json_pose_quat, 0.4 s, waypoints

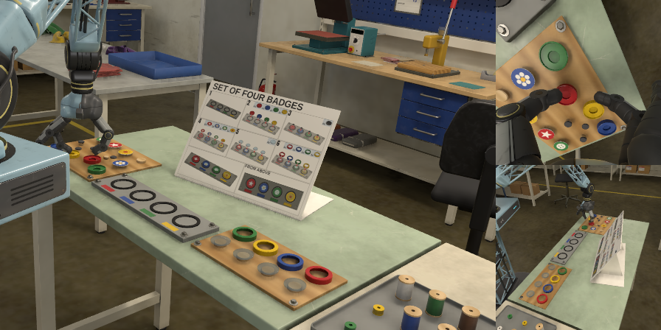R 690 360 39, -1 0 -100, -61 80 1, 54, tips 0 -40 163, 30 125 157, 0 38 165, -30 125 157. Camera -482 -787 615, 83 43 -34, 49 -87 9
{"arm": {"position": [0.690, 0.360, 0.039], "rotation": [0.002, 0.319, -0.948, -0.003], "gripper": 0.054, "thumb": [0.000, -0.040, 0.163], "index": [0.030, 0.125, 0.157], "middle": [0.000, 0.038, 0.165], "ring": [-0.030, 0.125, 0.157]}}

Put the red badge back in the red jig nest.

{"arm": {"position": [0.722, 0.351, 0.034], "rotation": [0.001, 0.319, -0.948, -0.003], "gripper": 0.055, "index": [0.030, 0.125, 0.156], "ring": [-0.030, 0.125, 0.156]}}
